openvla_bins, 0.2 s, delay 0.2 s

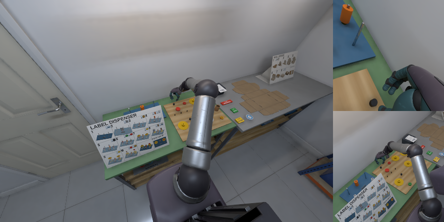R 72 -108 1006, 0 67 75, -82 -43 39, 28, tips 15 26 124, 24 69 126, 7 69 125, -10 40 66, -22 39 60. Base. Camera 763, 0 -67 -75

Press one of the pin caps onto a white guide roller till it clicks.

127 138 139 128 128 128 75 128 128 128 128 128 128 128 128 128 128 128 128 128 128 128 128 128 128
